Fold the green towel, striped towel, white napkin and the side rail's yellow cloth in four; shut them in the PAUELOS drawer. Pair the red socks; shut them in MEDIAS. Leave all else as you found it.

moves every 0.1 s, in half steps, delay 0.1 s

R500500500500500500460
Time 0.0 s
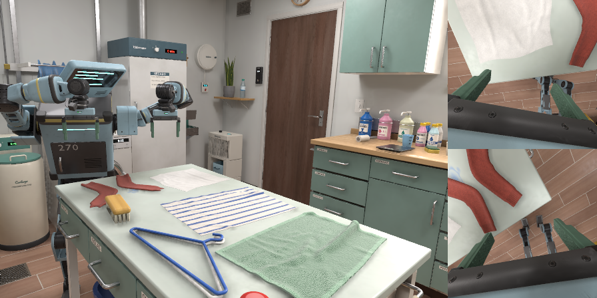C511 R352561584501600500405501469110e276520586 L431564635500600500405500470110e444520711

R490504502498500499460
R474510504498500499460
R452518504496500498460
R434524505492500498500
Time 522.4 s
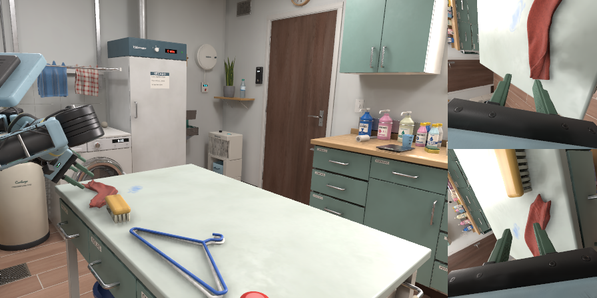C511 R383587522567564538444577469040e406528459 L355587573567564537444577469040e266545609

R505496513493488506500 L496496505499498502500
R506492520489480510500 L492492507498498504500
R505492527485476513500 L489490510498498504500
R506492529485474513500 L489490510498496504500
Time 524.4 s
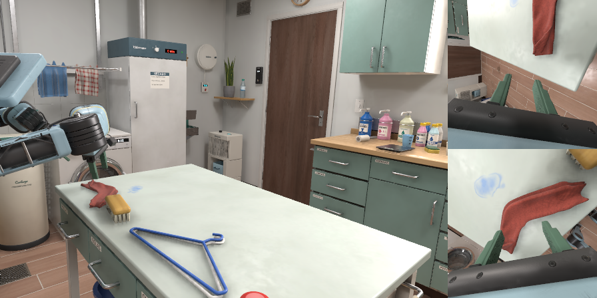C511 R385587548504597524495524403070e407535463 L343578582555575538439567457040e253540609

R498514523487470499500 L488492508497496503500
R499516522485470500500 L490492508497496503500
R497518521485470500500 L490494508498496504500
R496516518487470500500 L490494507498498504500e490490498
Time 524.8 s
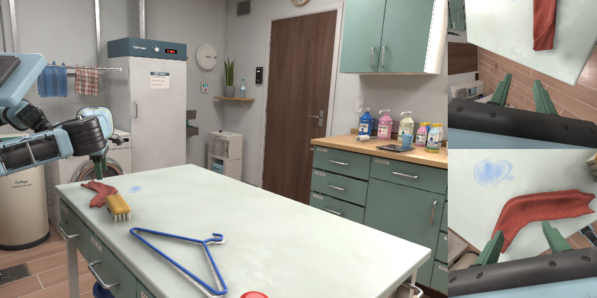C511 R385590553500599514517513402070e403538471 L341576584551577538439564454040e251539609

R499516513487470500500 L490494507496498505500
R498522510487470499500 L487492509496496505500
R497532512488470497500e480510533 L482492510495494506500
R498544510488472497500 L482494511495494506500
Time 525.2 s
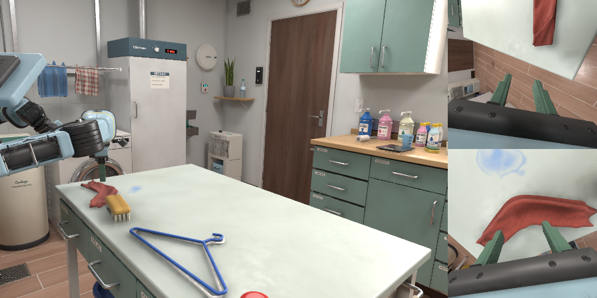C511 R384595556499600504539504408070e399540479 L338575586547580537437560450040e249537609

R499552506491476496500 L483494512495496506500
R501550503 L490498508
R499536502500496500500 L497498503499498502500
R500520500
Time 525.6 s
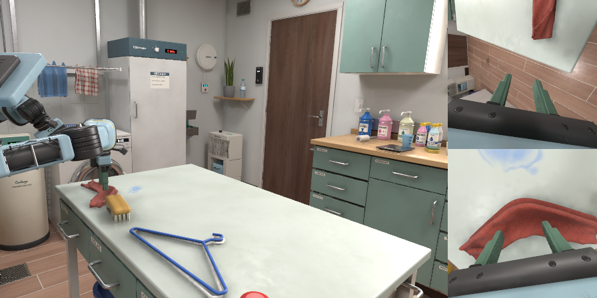C511 R384605557500600499549499413070e397544482 L335574588544582536437557448040e247537609

L500500500
hold
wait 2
R500502500
R500506500
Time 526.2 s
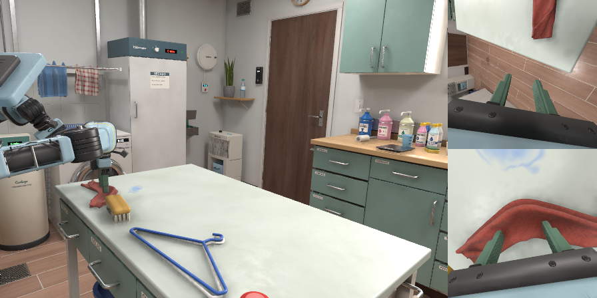C511 R384606557500600500549500413070e398546482 L335574588544582536437557448040e247537609

R500508500
R500508500
R500508500
R500508500
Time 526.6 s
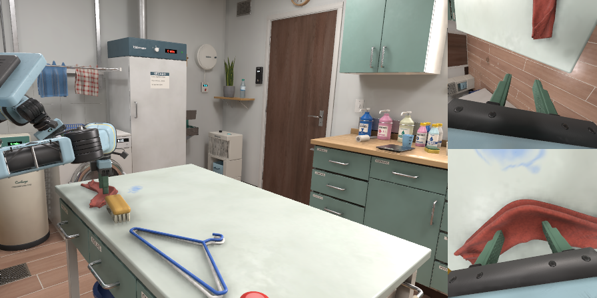C511 R384608557500600500549500413070e398547482 L335574588544582536437557447040e247537609

R500508500
R500508500
R500508500
R500508500498500499492
hold
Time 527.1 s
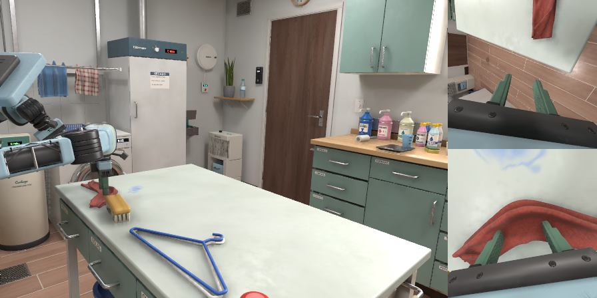C511 R384608557500600500549500413070e398547482 L335574587544582536437557448040e247537609

hold
R500508500500500500500
hold
hold
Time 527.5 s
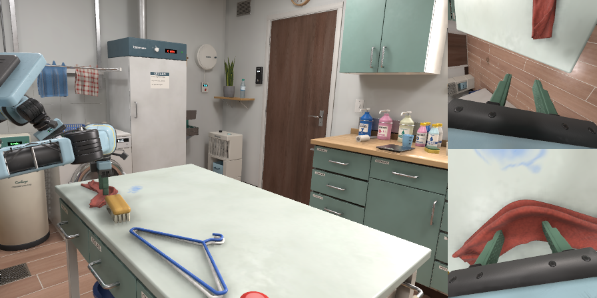C511 R384608557500600500549500413065e398547482 L335574587544582536437557448040e247537609

hold
hold
R501508498498500499495
hold
